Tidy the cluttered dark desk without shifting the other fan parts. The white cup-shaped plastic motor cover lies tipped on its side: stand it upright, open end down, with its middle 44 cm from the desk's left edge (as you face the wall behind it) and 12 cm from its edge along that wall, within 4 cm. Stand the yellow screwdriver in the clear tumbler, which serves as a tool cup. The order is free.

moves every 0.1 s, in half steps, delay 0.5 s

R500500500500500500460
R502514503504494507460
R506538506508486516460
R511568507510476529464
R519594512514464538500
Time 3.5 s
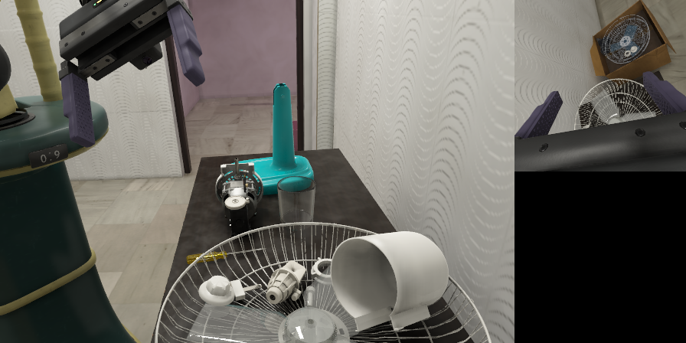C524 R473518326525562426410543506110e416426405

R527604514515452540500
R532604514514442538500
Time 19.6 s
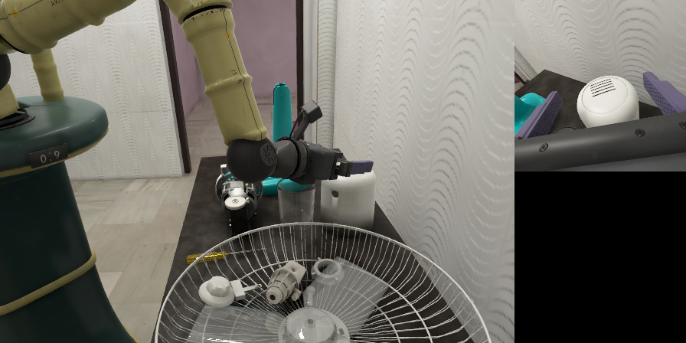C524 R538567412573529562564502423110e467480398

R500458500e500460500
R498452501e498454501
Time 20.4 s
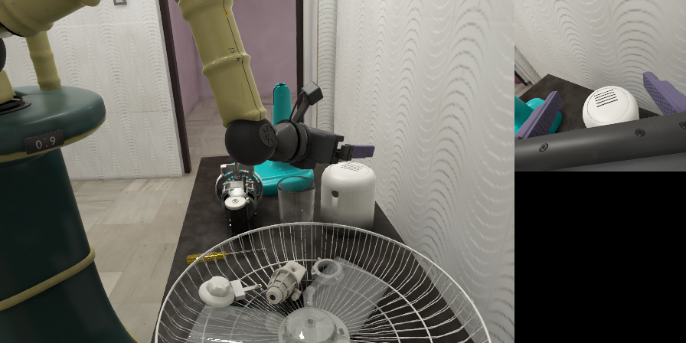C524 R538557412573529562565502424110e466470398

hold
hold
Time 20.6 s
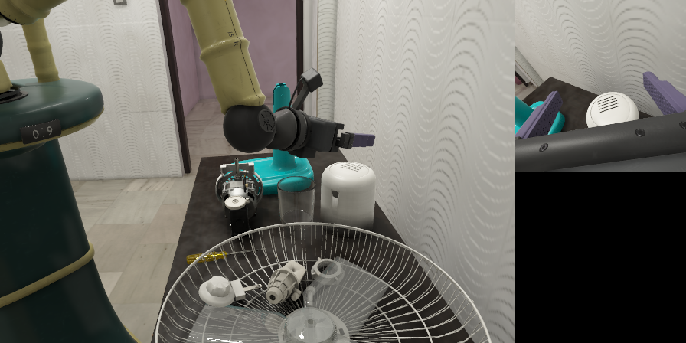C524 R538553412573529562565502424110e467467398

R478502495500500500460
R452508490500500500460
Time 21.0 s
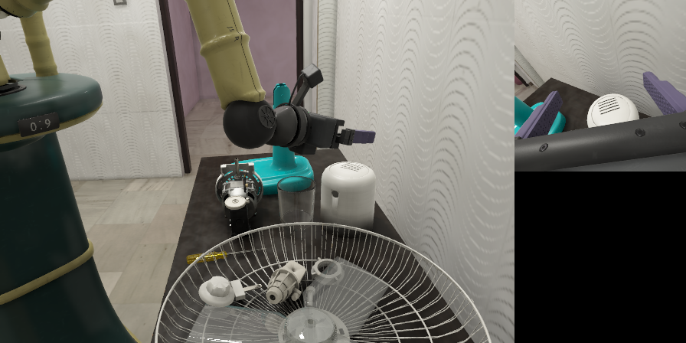C524 R538553412573529562565502424110e467467398

R396526475498506504500
R388530474499508505500e501508486
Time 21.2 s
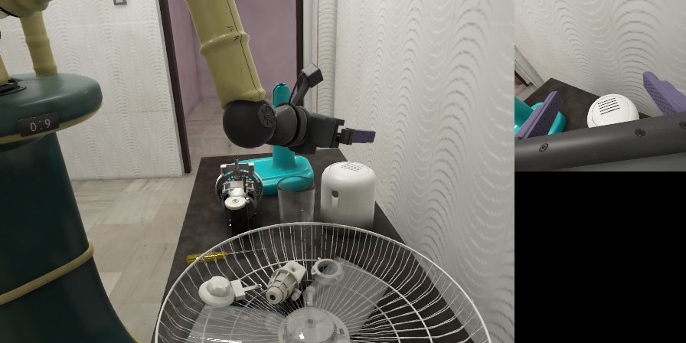C524 R538553412573529562565502424110e467466398

R387534473498510508500e517532527
R387538473496514509500e533560574
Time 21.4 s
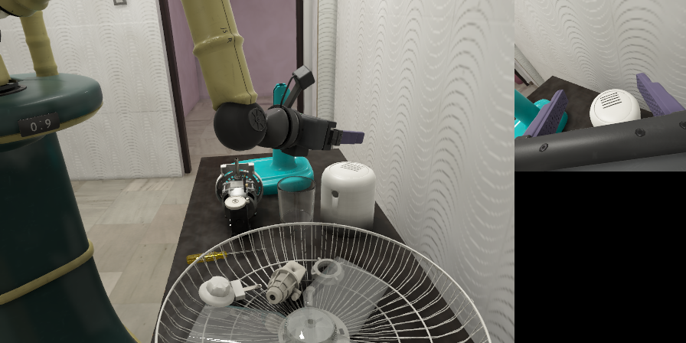C524 R531554411573529562565502424073e466465396

R390542473493518511500e536584581
R395546473491522512500e529598567
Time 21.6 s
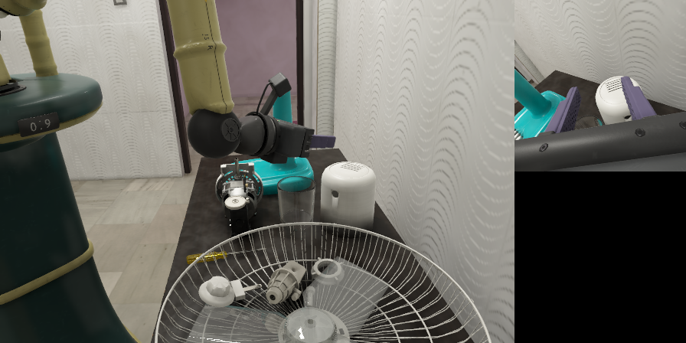C524 R520557408574530561563502423054e465465394

R397558469492528514500e523606542
R404570469490532518500e514608522
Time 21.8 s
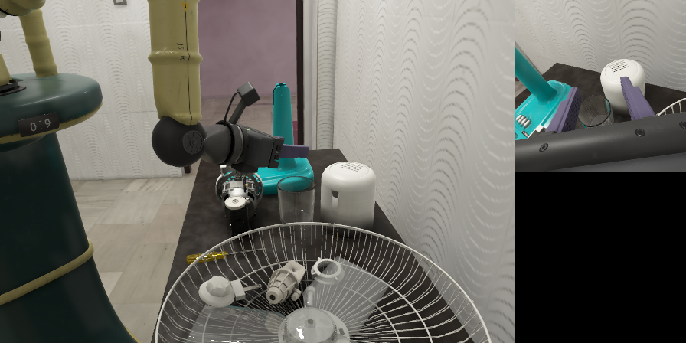C524 R508560405575532558560503420054e467468395

R423578474489536521500e507586507
R444584480488538523500e503564505
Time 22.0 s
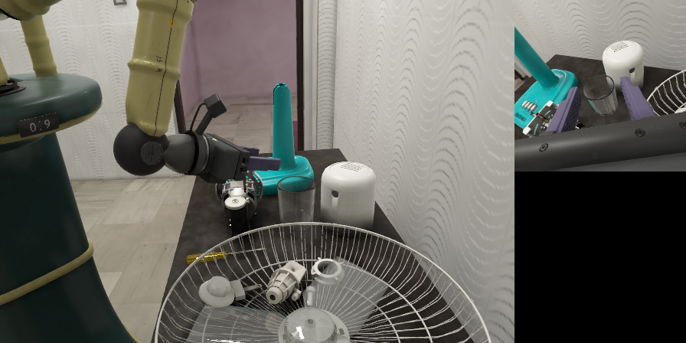C524 R496565402577536553555503417054e471476404

R468572486491532520500
R489552493494520513500e499534536
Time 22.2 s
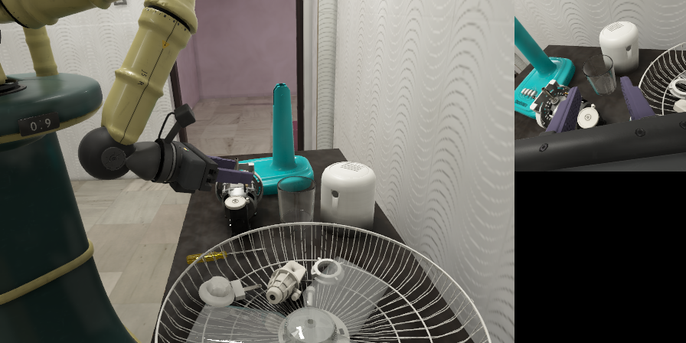C524 R484570399579542544547503412054e473488409

R496528498497510507500e500524538
R498508501e499510517
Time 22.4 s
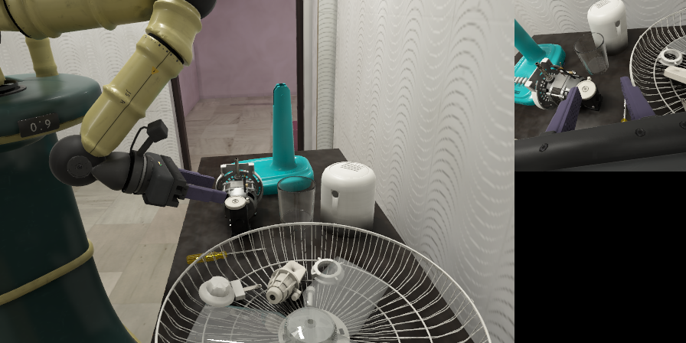C524 R474578396581549532536503407054e474497410

hold
R502500499
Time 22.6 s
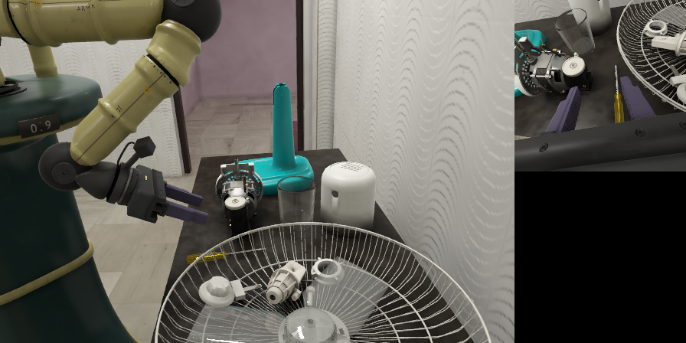C524 R469587394580557519522501402054e474502411

R502504499500500500480
R507516493e499518514
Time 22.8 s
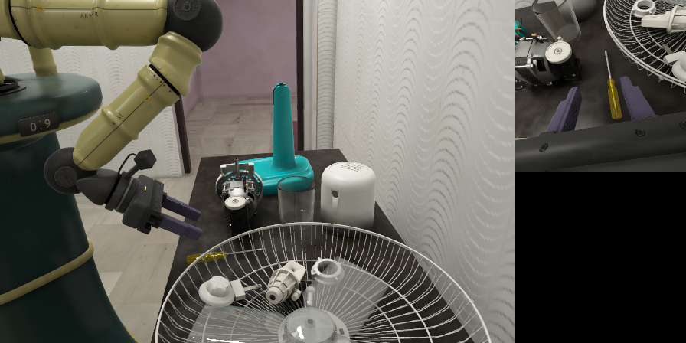C524 R468592393579560513516500401054e474505415

R513532487e496536521
R513542487e497540514
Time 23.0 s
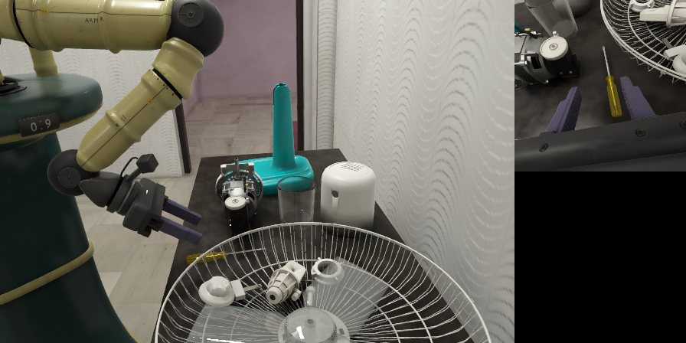C524 R468592393579560512515500401054e474505416

R510542489500502500500
R506538494e493538511
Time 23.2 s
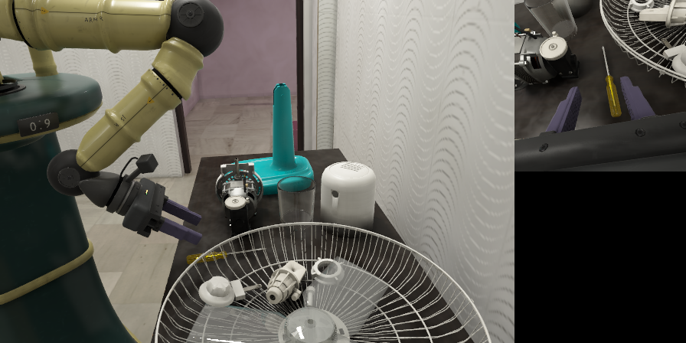C524 R469592393579560512515500401054e474506416

R502530499500500500466e492538526
R500516500e494526520
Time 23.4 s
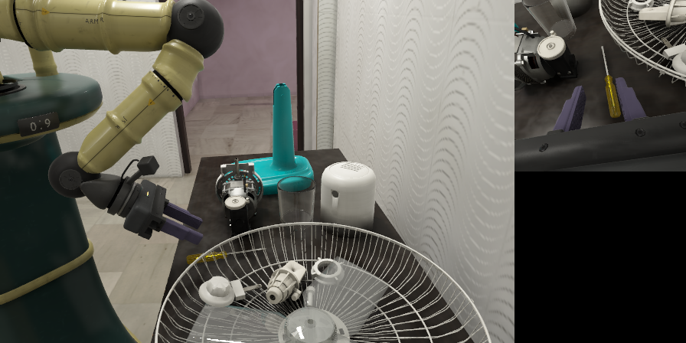C524 R470595392579560512515500401034e473510418

Re500506507
hold
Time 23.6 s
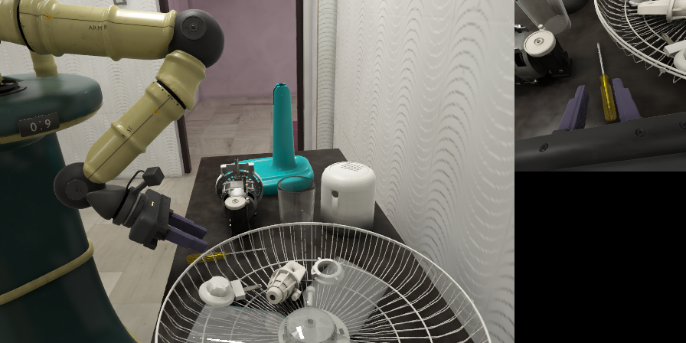C524 R471600391579560512515500401034e473514418

R498498501
R498480504
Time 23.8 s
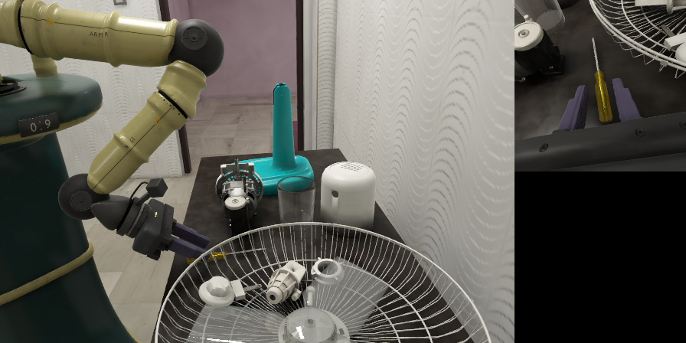C524 R472604390579560512515501401034e472518421

R500458507
R499450510
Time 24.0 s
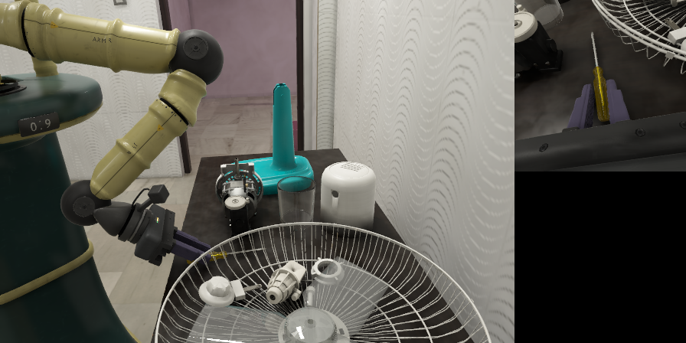C524 R472605390579560512515501401017e472519421

R498456513
R499474510
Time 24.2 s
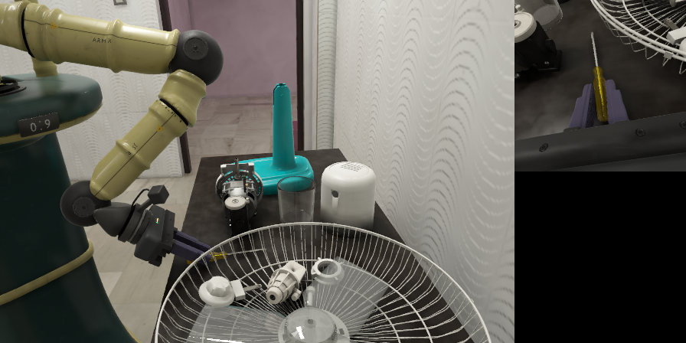C524 R472605390579560512515501401016e472519421

R499490503
hold
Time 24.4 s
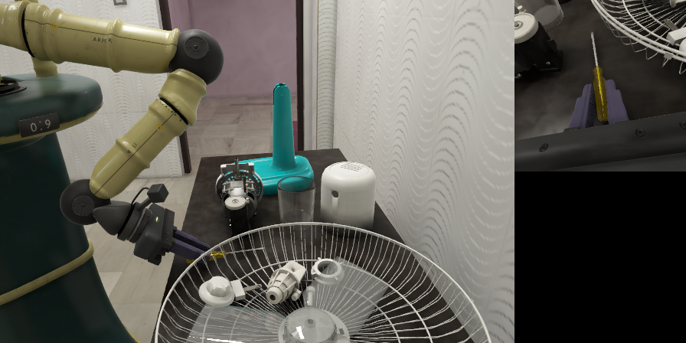C524 R471602391579560512515501401016e472516423

hold
R507478503
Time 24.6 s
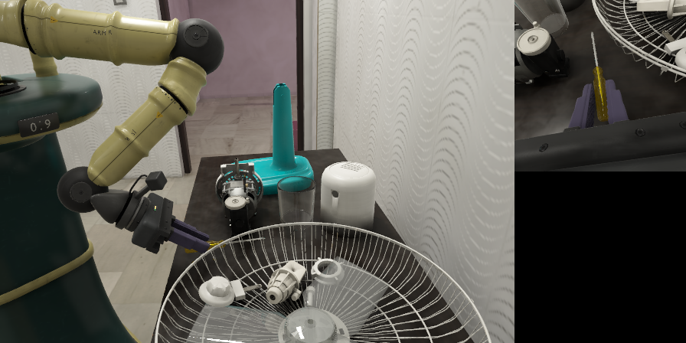C524 R471597392579560512515500401016e473512424

R514454508503502501500
R527434514518510503500
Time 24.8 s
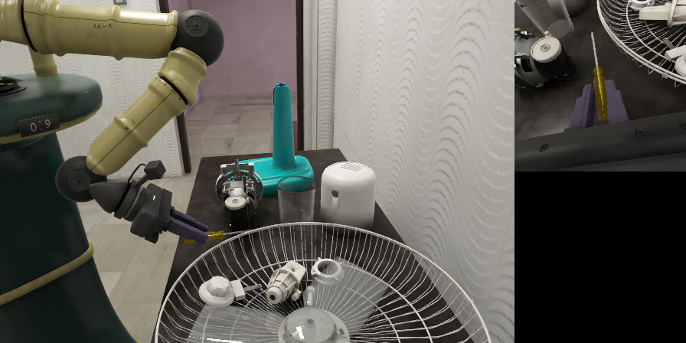C524 R471594393579560512515500401016e473511425

R542424519538518505500e499376482
R551422523553526510500e487356468
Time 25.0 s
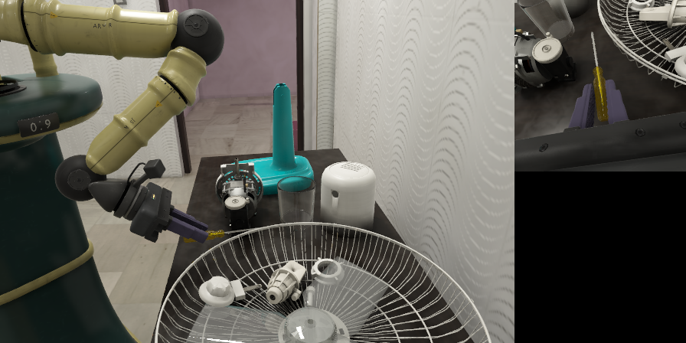C524 R471594393579560512515501401016e473511425

R556426527565530514500
R555434525570532518500
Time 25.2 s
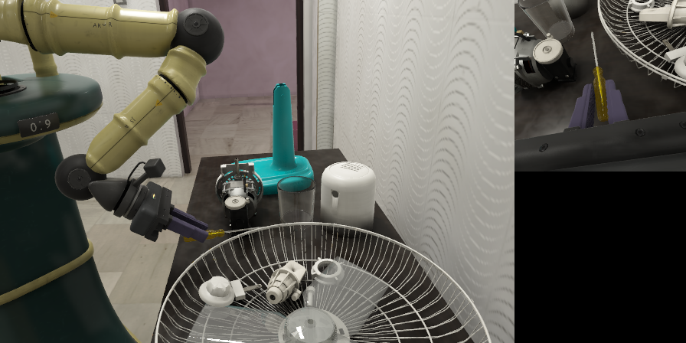C524 R472591393579560512515501401016e473505426

R554440523574534521500
R550448521573536524500
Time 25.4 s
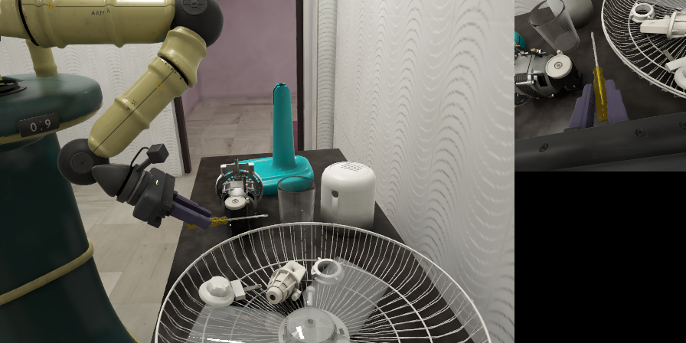C524 R476584395579560514509510401016e473492425

R546454519570534527500
R545458520570534530500
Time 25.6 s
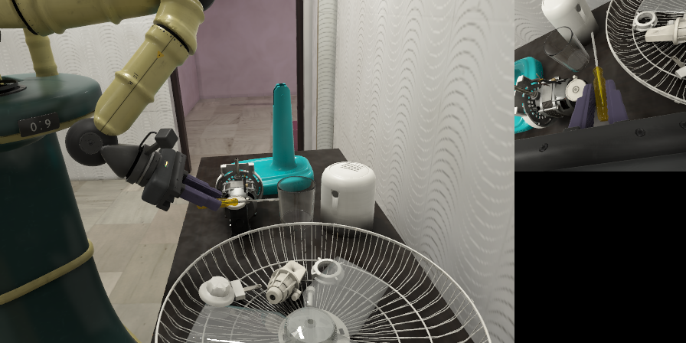C524 R482575398578560519498532405016e470476421

R542462519571534532500
R536468518570534535500
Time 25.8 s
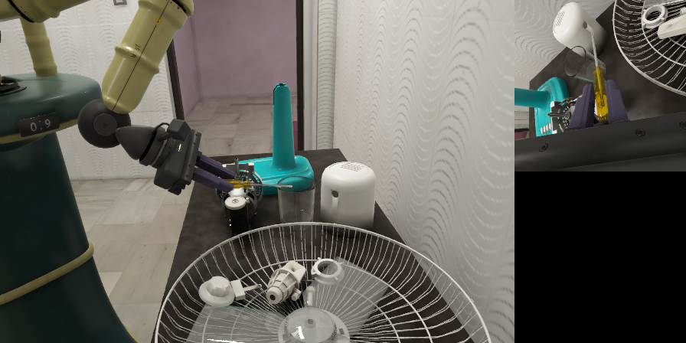C524 R488568400577559525484556419016e466463415

R534472517568534538500
R532476518565532542500e481480469
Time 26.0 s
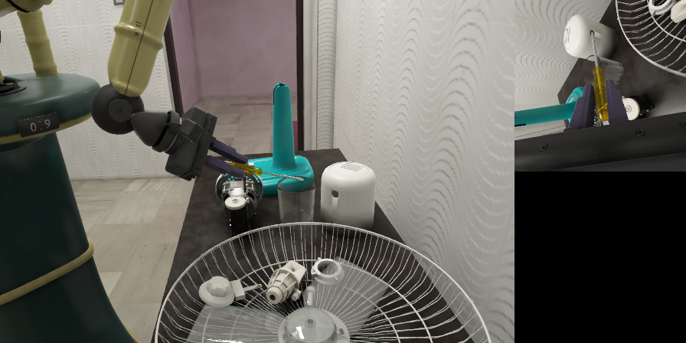C524 R493563403575558531468573440016e462454409

R530478519565532542500
R525486518563532546500
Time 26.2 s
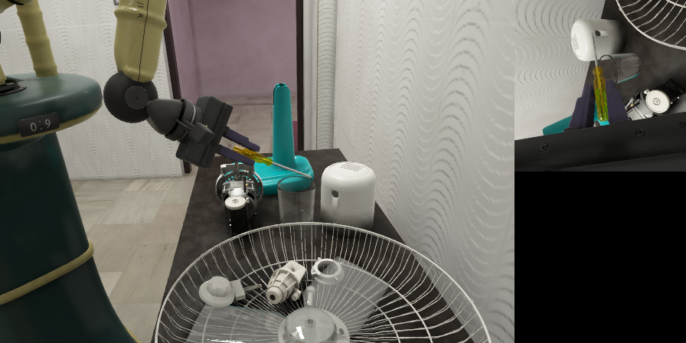C524 R498559405573558537453581466016e458449404

R522490517561532547500
R517494516557532547500
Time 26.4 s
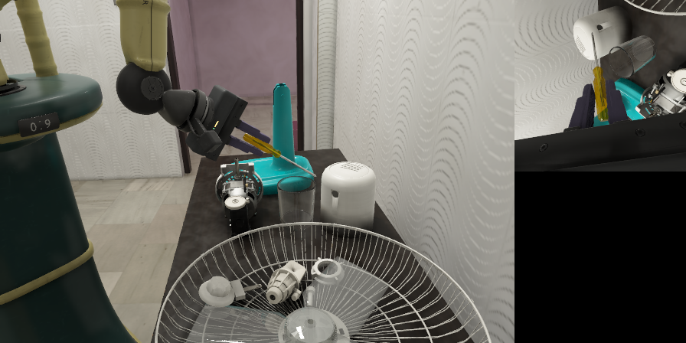C524 R502556407570557543439579494016e456445399

R510500517551528546500
R505506511538520535500
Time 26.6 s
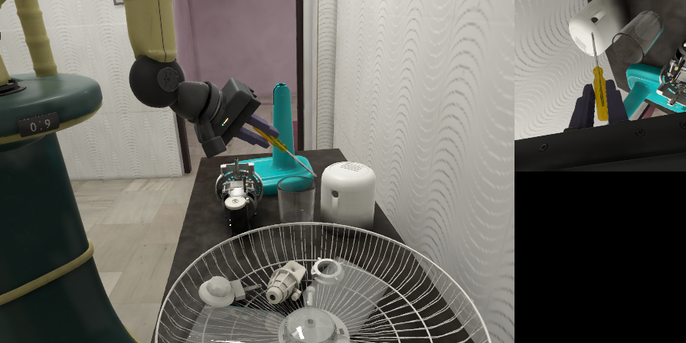C524 R506553409567557548429567520016e454444396

R501508506525514525500
R501504502513508513500
